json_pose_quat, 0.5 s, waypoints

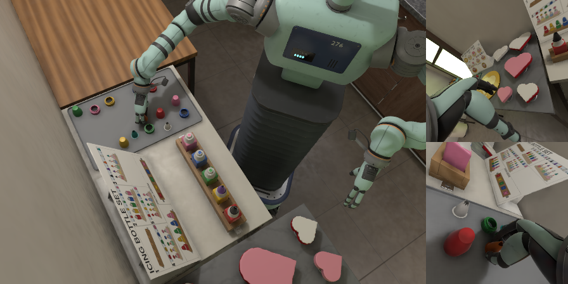R 246 -518 18, -1 0 -100, 100 8 -1, 18, tips 13 26 103, 18 55 105, 3 56 104. L 374 209 245, 0 0 -100, -100 0 0, 81, tips 13 10 103, 18 -89 104, 3 -90 105. Base. Camera 800 -135 1137, -44 -8 -90, -31 95 7
{"right": {"position": [0.246, -0.518, 0.018], "rotation": [0.002, -0.678, -0.735, 0.001], "gripper": 0.018, "thumb": [0.013, 0.026, 0.103], "index": [0.018, 0.055, 0.105], "middle": [0.003, 0.056, 0.104]}, "left": {"position": [0.374, 0.209, 0.245], "rotation": [0.001, 0.707, -0.707, -0.001], "gripper": 0.081, "thumb": [0.013, 0.010, 0.103], "index": [0.018, -0.089, 0.104], "middle": [0.003, -0.090, 0.105]}, "base": [0.000, 0.000, 0.000]}

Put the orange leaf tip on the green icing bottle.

{"right": {"position": [0.268, -0.475, 0.074], "gripper": 0.002, "thumb": [0.014, 0.032, 0.102], "index": [0.017, 0.050, 0.104], "middle": [0.003, 0.054, 0.104]}, "left": {"rotation": [0.000, 0.707, -0.707, 0.000]}}
